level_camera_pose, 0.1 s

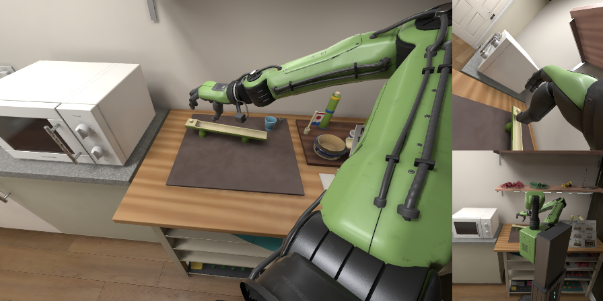R -71 341 523, -31 87 38, -83 -44 34, 61, tips 15 8 124, 24 85 125, 6 84 125, -10 40 66. Base. Head -40 45. Camera 574, 0 71 71, 100 0 0
R482585381469587538417456534061t500500500i500500500m500500500r500500500 B500500500 E500500

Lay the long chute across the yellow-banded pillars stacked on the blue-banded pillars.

R487589384468583546425448541061m500501500r500500499
